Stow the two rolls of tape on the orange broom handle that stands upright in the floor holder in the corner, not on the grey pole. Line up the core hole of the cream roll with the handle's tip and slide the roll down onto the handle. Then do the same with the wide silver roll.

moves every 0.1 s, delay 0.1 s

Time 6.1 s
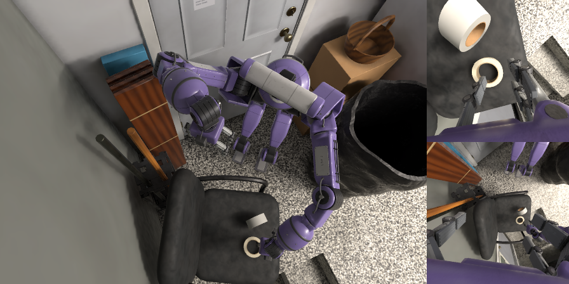C568 R496720342502600505593500463128e458697405 L570881253501600504598500481055e615765299

L499529494
L499516496498499500500
L499506498
L500502500499500500500
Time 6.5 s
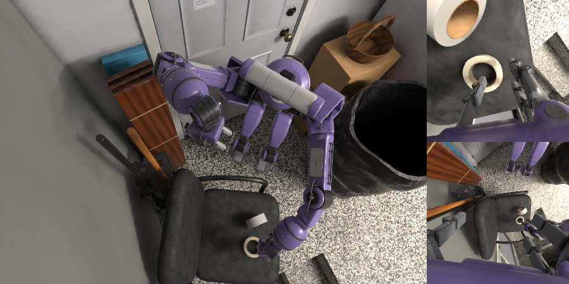C568 R496720342502600505593500463128e458697405 L570892251500600501599500483055e611777301

hold
hold
L500502500
L500507500
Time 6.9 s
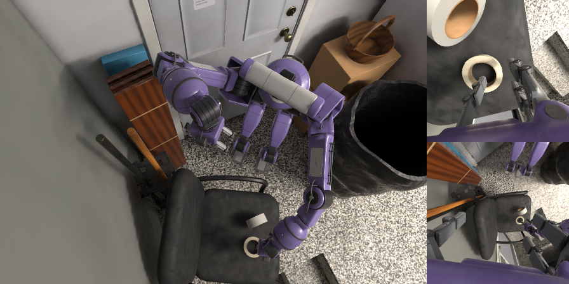C568 R496720342502600505593500463128e458697405 L570893251500600500598500483055e611777301

L500514499
L500519498
R500500500 L500521499
L500520500
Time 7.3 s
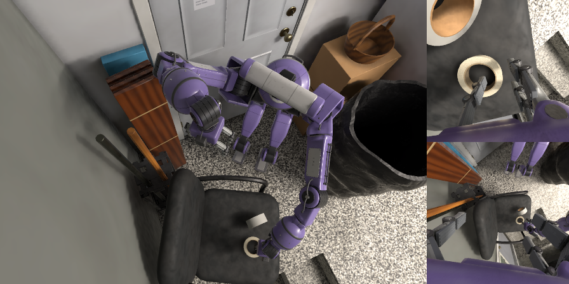C568 R496720342502600505593500463128e458697405 L570899251500600500598500483055e608783303

L501515499
L500510499
hold
hold
